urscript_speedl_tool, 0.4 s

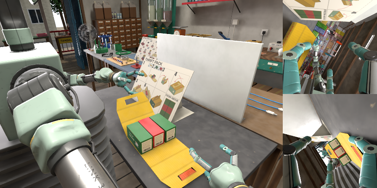R 211 459 407, -10 26 96, -85 48 -22, 109, tips 0 -62 146, 55 31 146, -53 31 146. L -43 332 804, 80 0 -60, 52 -50 69, 108, tips 0 62 147, 54 -31 147, -53 -31 147. Base. Camera 532, -2 44 90, 100 4 0

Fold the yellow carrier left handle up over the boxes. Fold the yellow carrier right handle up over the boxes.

speedl(in_tool([-0.030, -0.015, -0.017, 0.14, -0.21, 0.00]), a=5) # right
rq_move(56) # right
set_thumb([0.000, 0.000, 0.000]) # right
set_index([0.000, 0.000, 0.000]) # right
set_middle([0.000, 0.000, 0.000]) # right
speedl(in_tool([0.000, 0.000, 0.001, 0.00, 0.00, 0.00]), a=5) # left
rq_move(61) # left
set_thumb([0.000, 0.000, 0.000]) # left
set_index([0.000, 0.000, 0.000]) # left
set_middle([0.000, 0.000, 0.000]) # left
set_base([0.000, 0.000, 0.000])
